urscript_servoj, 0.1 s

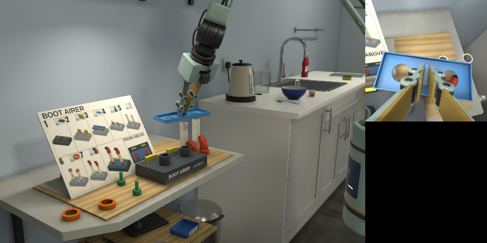R joints 7 32 128 -102 20 -43, 729 -195 219, 35 -37 -86, -71 -70 2, 10. Torso joints 179. Base. Camera 486 1211 518, 17 -96 -24, -99 -17 0
servoj([0.1197, 0.5541, 2.2340, -1.7809, 0.3413, -0.7559])
rq_move(240)
set_torso([0.179])
set_base([0.000, 0.000, 0.0000])

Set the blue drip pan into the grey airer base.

servoj([0.0726, 0.5685, 2.2865, -2.0323, 0.3272, -0.5468])
rq_move(245)
set_base([0.000, 0.000, -0.0002])
